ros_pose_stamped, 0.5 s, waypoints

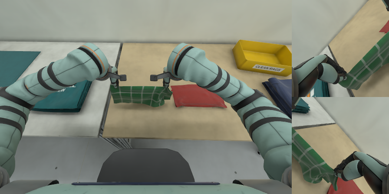R 418 -86 159, -10 0 -99, 99 0 -10, 0, tips 13 34 104, 19 41 105, 4 39 106. L 419 128 157, -10 -1 -99, -99 -1 10, 0, tips 13 -33 105, 18 -41 105, 3 -40 105. Base. Head 0 52. Camera 120 0 530, 54 0 -84, 0 -100 0
right_pose: {position: {x: 0.4182, y: -0.0857, z: 0.1586}, orientation: {x: -0.707, y: -0.706, z: 0.036, w: 0.037}}
right_gripper: {position: 0.0000}
right_thumb: {thumb_x: 0.0131, thumb_y: 0.0345, thumb_z: 0.1043}
right_index: {index_x: 0.0186, index_y: 0.0415, index_z: 0.1053}
right_middle: {middle_x: 0.0040, middle_y: 0.0389, middle_z: 0.1056}
left_pose: {position: {x: 0.4193, y: 0.1281, z: 0.1574}, orientation: {x: 0.708, y: -0.704, z: -0.034, w: 0.038}}
left_gripper: {position: 0.0000}
left_thumb: {thumb_x: 0.0129, thumb_y: -0.0326, thumb_z: 0.1049}
left_index: {index_x: 0.0183, index_y: -0.0413, index_z: 0.1053}
left_middle: {middle_x: 0.0032, middle_y: -0.0403, middle_z: 0.1045}
base: {forward: 0.0000, left: 0.0000, turn_left: 0.000}
head: {pan: -0.001, tilt: 0.901}

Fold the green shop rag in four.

right_pose: {position: {x: 0.4225, y: -0.0866, z: 0.1550}, orientation: {x: -0.706, y: -0.706, z: 0.037, w: 0.037}}
right_thumb: {thumb_x: 0.0176, thumb_y: 0.0659, thumb_z: 0.0854}
right_index: {index_x: 0.0147, index_y: 0.0187, index_z: 0.0924}
right_middle: {middle_x: 0.0043, middle_y: 0.0270, middle_z: 0.0982}
left_pose: {position: {x: 0.4245, y: 0.1284, z: 0.1539}, orientation: {x: 0.708, y: -0.704, z: -0.035, w: 0.038}}
left_thumb: {thumb_x: 0.0174, thumb_y: -0.0667, thumb_z: 0.0855}
left_index: {index_x: 0.0144, index_y: -0.0189, index_z: 0.0924}
left_middle: {middle_x: 0.0044, middle_y: -0.0307, middle_z: 0.0987}
base: {forward: -0.0001, left: 0.0000, turn_left: 0.000}
head: {pan: 0.000, tilt: 0.898}
